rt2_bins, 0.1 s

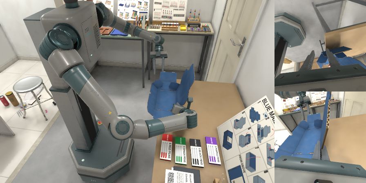R 621 -24 822, -16 87 -48, 95 0 -31, 2. L 470 290 841, 9 -64 -76, 99 -1 13, 50. Base. Camera 540 -838 1590, -16 75 -64, 98 18 -4

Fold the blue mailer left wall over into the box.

0 128 128 128 128 128 128 254 126 112 131 140 114 128 131 128 128 128
